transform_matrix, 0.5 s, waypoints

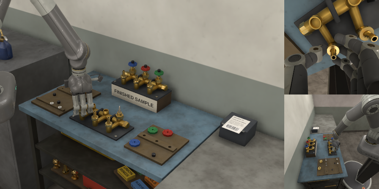R 419 168 60, 0 0 -100, 11 -99 0, 24, tips 0 -21 175, 30 14 176, 0 26 179, -30 13 175. Base. Camera 324 -1283 917, 22 85 -48, 97 -24 2
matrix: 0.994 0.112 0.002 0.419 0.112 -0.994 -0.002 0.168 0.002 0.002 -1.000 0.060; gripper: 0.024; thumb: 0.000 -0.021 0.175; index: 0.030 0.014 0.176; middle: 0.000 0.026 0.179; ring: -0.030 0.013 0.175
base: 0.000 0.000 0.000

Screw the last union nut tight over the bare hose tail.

matrix: 0.572 -0.820 -0.002 0.422 -0.820 -0.572 -0.003 0.166 0.002 0.003 -1.000 0.059; gripper: 0.009; thumb: 0.000 -0.010 0.171; index: 0.030 0.015 0.175; middle: 0.000 0.010 0.174
